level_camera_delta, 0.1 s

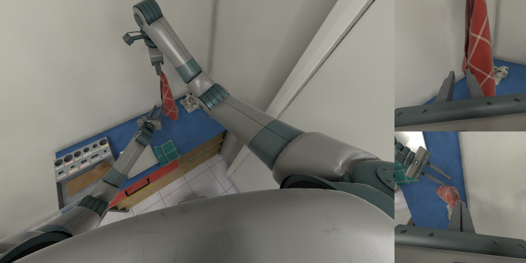R -187 427 607, -14 95 28, -25 -30 92, 2. L -240 662 582, 13 21 97, 99 -2 -13, 31. Base. Head -12 58. Camera 1608, 0 85 53, 100 0 0

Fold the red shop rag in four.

R500500500500500500498 L502502511500500500501 B500500500
